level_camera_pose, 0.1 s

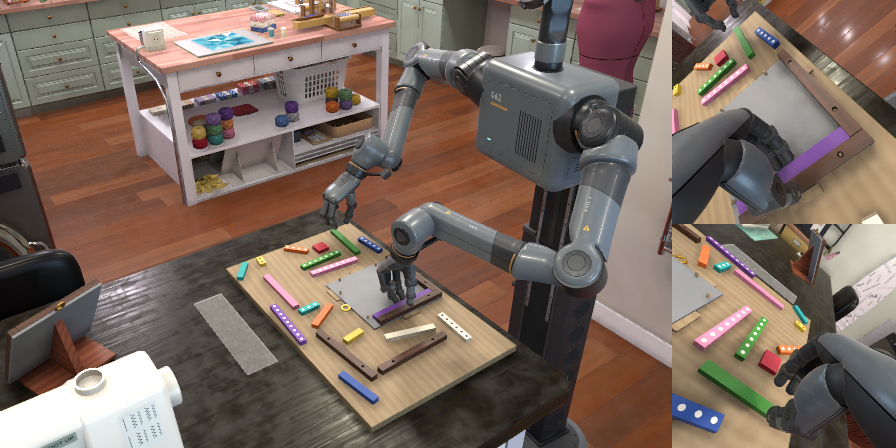R -10 924 1529, -3 100 -2, -86 -3 -51, 24, tips 17 27 124, 25 67 125, 6 67 124, -13 40 66. L 142 949 1210, 19 94 -27, 52 -33 -78, 24, tips 16 -26 124, 25 -67 125, 6 -67 125, -13 -40 67. Base. Camera 997, -1 52 85, 100 2 0
R498731632497600498414497449024t500500500i500500500m500500500r500500500 L535737553519594473552467422024t500500500i500500500m500500500r500500500 B500500500

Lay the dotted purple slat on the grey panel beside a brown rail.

R497731632497600498414497449025i500501500m500500501 L534734554519594473553467422024
